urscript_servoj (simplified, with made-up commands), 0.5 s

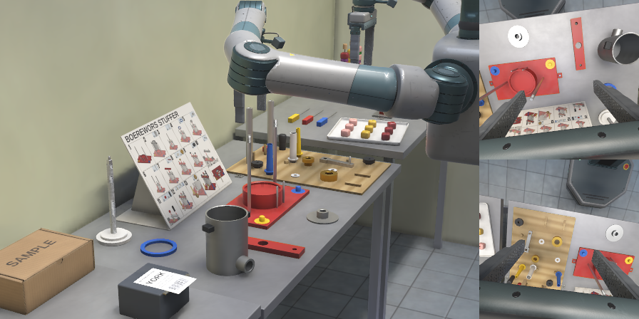R joints 125 61 -97 128 -62 98 -113, 423 -307 385, 0 0 -100, 0 100 0, 128. L joints 101 34 -83 102 -78 101 -110, 583 152 334, 0 0 -100, 0 100 0, 128. Torso joints 704. Camera -261 1982 884, 41 -85 -32, -90 -43 0
right: servoj([2.1790, 1.0734, -1.6924, 2.2280, -1.0888, 1.7189, -1.9676])
right: rq_move(0)
left: servoj([1.7583, 0.5924, -1.4445, 1.7873, -1.3677, 1.7599, -1.9143])
left: rq_move(0)
set_torso([0.704])

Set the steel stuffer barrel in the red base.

right: servoj([2.1784, 1.0722, -1.6926, 2.2276, -1.0891, 1.7186, -1.9671])
left: servoj([1.8269, 0.7025, -1.5053, 1.8241, -1.3218, 1.7427, -1.8804])
